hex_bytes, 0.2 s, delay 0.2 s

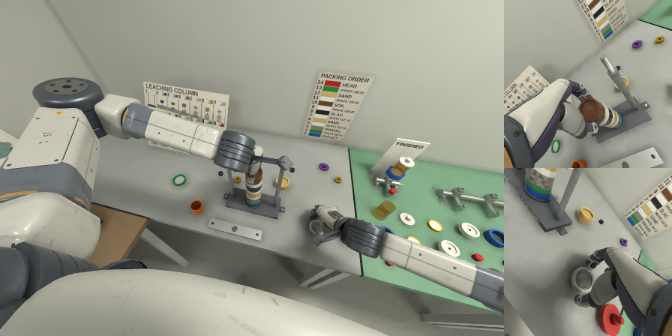R 237 629 240, 0 100 -1, -14 1 99, 69, tips 15 5 124, 23 90 126, 6 88 125, -10 40 66, -21 39 60. L 7 454 346, 0 100 -1, -25 -1 -97, 48, tips 15 -15 124, 24 -78 125, 6 -78 125, -10 -42 56, -22 -42 51. Base. Head 15 51. Camera 658, 0 78 63, 100 0 0

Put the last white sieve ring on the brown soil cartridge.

80480381180080080067080181C8007FF7D68008007DC800800800800800800800804805852800800800A73800800800800800800800800800800800800800800800800800800800800
